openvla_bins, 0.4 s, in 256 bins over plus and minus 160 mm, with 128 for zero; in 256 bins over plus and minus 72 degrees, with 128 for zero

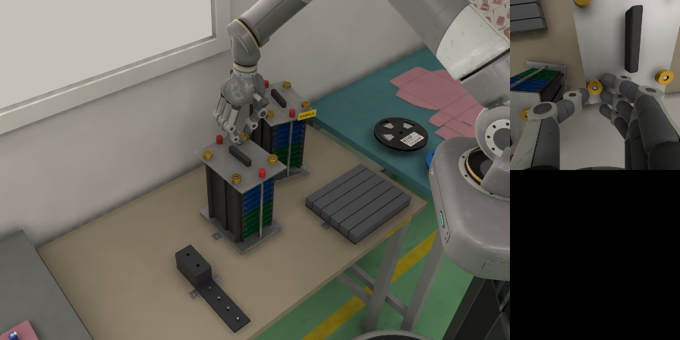R -38 -109 1339, -8 77 63, -86 27 -43, 17, tips 0 -22 176, 30 19 178, 0 19 178, -30 20 178. Base. Camera 1826, 1 -75 -66

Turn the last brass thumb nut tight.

128 128 128 128 128 128 14 128 130 127 128 124 128 128 124 128 128 124 128 128 128 128
